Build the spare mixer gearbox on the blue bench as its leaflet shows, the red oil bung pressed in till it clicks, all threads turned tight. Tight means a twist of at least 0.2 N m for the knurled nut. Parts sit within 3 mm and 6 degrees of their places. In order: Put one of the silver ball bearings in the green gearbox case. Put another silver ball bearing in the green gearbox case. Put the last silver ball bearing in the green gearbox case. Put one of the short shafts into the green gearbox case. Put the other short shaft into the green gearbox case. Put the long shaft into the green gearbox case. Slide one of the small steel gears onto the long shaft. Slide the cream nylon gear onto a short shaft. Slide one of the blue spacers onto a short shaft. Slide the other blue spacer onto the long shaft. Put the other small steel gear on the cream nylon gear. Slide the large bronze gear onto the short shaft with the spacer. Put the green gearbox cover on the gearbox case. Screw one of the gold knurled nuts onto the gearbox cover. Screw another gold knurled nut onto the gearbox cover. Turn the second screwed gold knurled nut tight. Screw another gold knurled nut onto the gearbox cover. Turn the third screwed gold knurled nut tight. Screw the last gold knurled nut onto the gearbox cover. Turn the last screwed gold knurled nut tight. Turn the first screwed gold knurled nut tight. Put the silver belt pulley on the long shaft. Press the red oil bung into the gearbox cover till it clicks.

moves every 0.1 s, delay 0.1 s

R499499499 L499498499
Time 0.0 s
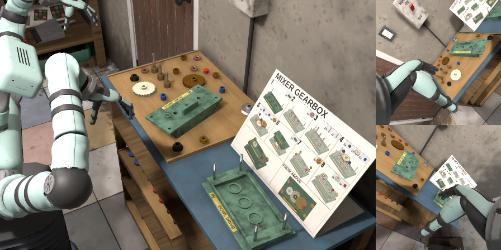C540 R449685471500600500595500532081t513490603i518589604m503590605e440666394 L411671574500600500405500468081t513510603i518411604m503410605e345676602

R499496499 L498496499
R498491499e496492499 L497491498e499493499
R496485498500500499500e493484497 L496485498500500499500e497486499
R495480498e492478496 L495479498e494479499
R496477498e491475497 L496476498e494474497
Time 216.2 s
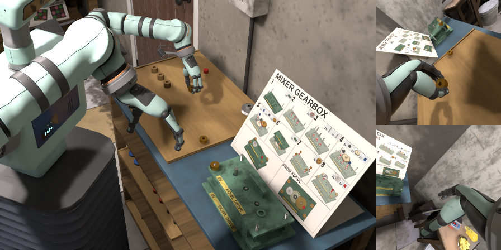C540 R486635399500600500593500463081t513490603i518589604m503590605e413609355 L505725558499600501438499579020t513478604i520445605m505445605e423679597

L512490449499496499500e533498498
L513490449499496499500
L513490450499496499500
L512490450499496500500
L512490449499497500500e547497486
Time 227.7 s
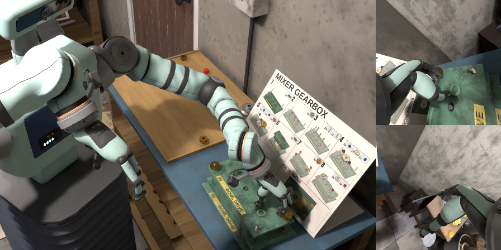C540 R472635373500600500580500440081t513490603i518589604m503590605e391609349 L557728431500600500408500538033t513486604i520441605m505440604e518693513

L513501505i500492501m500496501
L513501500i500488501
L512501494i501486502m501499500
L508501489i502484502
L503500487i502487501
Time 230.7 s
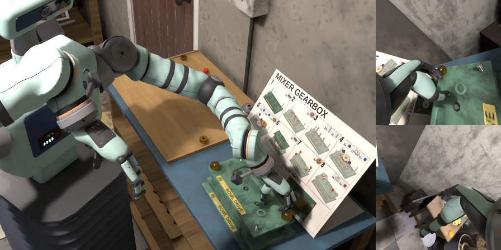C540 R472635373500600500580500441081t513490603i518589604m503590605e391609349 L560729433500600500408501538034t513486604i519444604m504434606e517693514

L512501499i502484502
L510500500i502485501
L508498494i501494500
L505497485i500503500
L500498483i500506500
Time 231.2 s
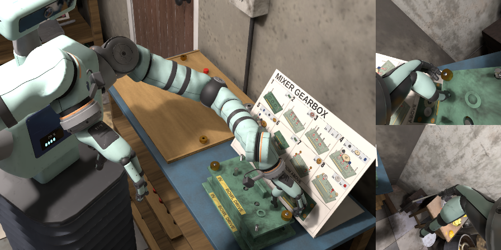C540 R473635372500600500580500440081t513490603i518589604m503590605e391609349 L566730431500600500407500538041t513486604i520429606m505435606e518692511

L497499485i500506500
L497499491
hold
L499499500
hold
Lt500498500i500504500m500503500
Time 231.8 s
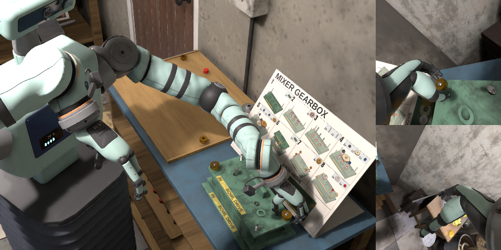C540 R472635373500600500580500440081t513490603i518589604m503590605e391609349 L566730425500600500407500538038t513486604i520435606m505435606e518693505

Lt500496500i500506500m500505500
Li500506500m500505500
Lt499496500i500506500m500506500
Lt499496500i500506500m500506500
Li500506500m500506500
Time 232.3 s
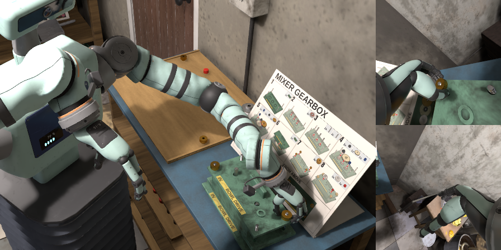C540 R472635373500600500580500440081t513490603i518589604m503590605e391609349 L566730425500600500407500538027t513482604i520443606m505442606e518693505

Lt500496500i500506499m500506499
Lt500501500i499502499m500501499
Lt501491498i499506498m500505498
Lt502482495i498510497m499508496
L498498501500502500500t503476492i498513496m499512495
L498498500500514500500
L499498500500528500500i497514495m500512495
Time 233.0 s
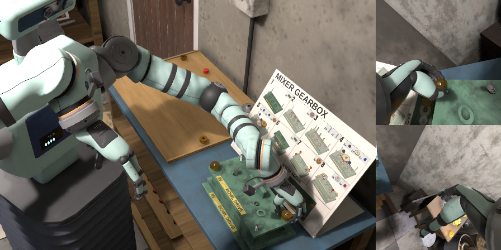C540 R472635373500600500580500440081t513490603i518589604m503590605e390609349 L565730425500600500409500542019t513478604i521447605m505446605e519693505

L499498501500533500500
L499498501500534500500t502478492
L499498501500534500500
L499498501500534500500
L499498501499534500500
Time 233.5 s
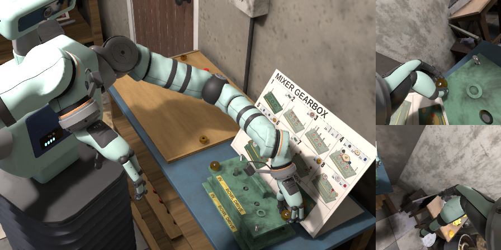C540 R472635373500600500580500440081t513490603i518589604m503590605e390609349 L565730425500600501451499587019t514478604i520447605m505446605e520689511

L499498501499534500500
L499498501500534500500t500478493m500511496
L499498500500534500500
L499498500500534500500
L499498501501534500500t498477492
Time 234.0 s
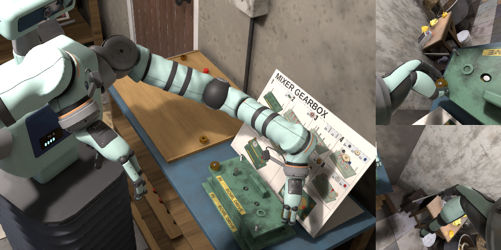C540 R472635373500600500580500440081t513490603i518589604m503590605e391609349 L565730425500600500514500599019t515478604i520447605m505447605e521687503

L499498501501533499500
L500498501501531499500
L499498501501521500500
Lt495478492
hold
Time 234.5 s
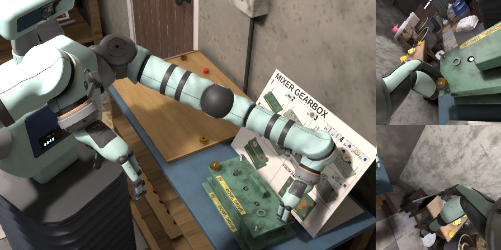C540 R472635373500600500580500440081t513490603i518589604m503590605e391609350 L565730425500600500560500580019t516478604i520446605m505447605e520677480

hold
Lt496481494i499512496m500509496
Lt497492498i500505499m500504499
Lt500501500i500499500m500499500
hold
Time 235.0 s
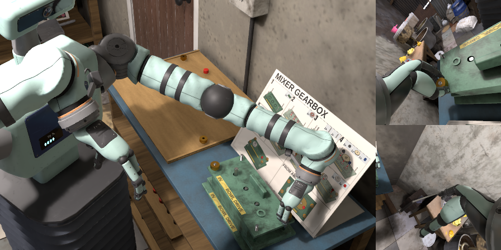C540 R472635373500600500580500440081t513490603i518589604m503590605e391609349 L565730425500600500560500580020t517478604i520446606m504447605e520676479

Lt499501500i499498500m500498500
Lt499502500i499498500m500498500
Lt499504500i499496500m500495500
Lt498508500i500490499m500490500
Lt497505500i500492499m501492500
Li501496500
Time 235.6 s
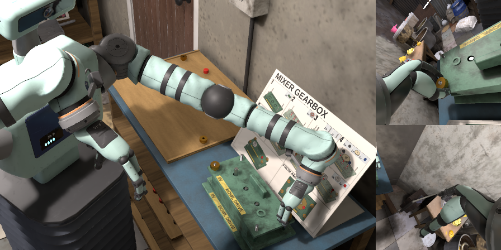C540 R472635373500600500580500440081t513490603i518589604m503590605e390609349 L566730425500600500560500580031t516483604i519439606m504440605e520676478

hold
L498498501500490500500t499500500
L498498501500477500500
L497498502499470500500
L497498502499468500500
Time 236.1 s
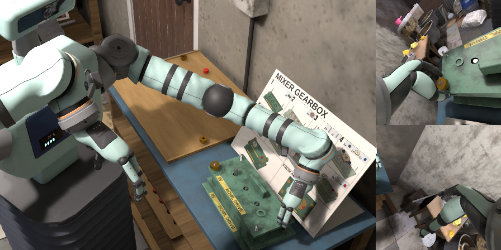C540 R472635372500600500580500440081t513490603i518589604m503590605e390609349 L566730425500600501546499589038t513486604i520435606m505435605e521682488

L498498501499466500500
L499499500499466500500
L499499499499466500500
L498498500499466500500
L498498500499475500500
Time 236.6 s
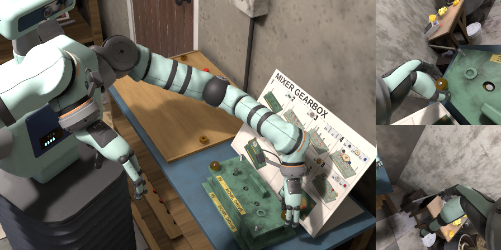C540 R472635373500600500580500440081t513490603i518589604m503590605e391609349 L565730425500600501483499599038t513486604i520435606m505435605e521688507

L499498500499488500500e501497504
hold
hold
hold
Lt500495500i500506500m500505500
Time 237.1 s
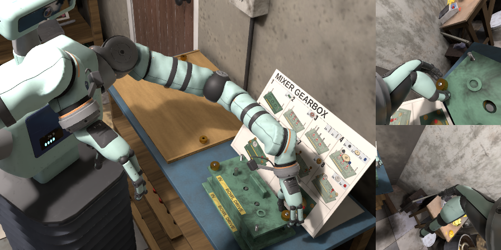C540 R472635373500600500580500440081t513490603i518589604m503590605e391609349 L565730425500600500461500592038t513486604i520435606m505435605e521687511

hold
Li500506500m500505500
Lt499496500i500507500m500506500
Lt499496500i500507500m500506500
Lt500496500i500507500m500506500
